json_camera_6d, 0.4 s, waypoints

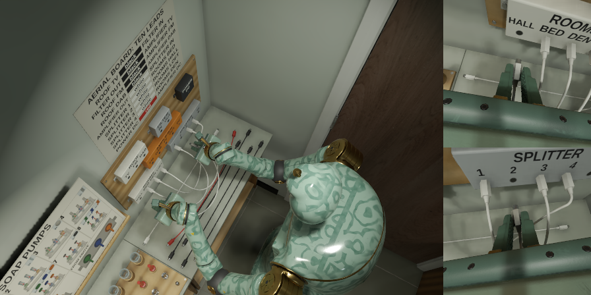R -104 -5 1563, -53 -13 83, 46 -88 15, 14. L -243 219 1464, -61 -2 79, 49 -79 35, 14. Base. Camera 1593, -2 -42 -91
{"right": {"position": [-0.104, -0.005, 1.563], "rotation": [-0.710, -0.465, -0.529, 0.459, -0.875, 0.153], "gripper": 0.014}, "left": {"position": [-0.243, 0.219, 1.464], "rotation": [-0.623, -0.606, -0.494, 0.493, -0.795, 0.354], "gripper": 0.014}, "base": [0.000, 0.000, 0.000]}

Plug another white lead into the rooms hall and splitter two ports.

{"right": {"position": [-0.104, -0.005, 1.563], "rotation": [-0.710, -0.466, -0.528, 0.460, -0.875, 0.153], "gripper": 0.000}, "left": {"position": [-0.244, 0.219, 1.464], "rotation": [-0.624, -0.606, -0.493, 0.492, -0.796, 0.354], "gripper": 0.000}, "base": [0.000, 0.000, 0.000]}
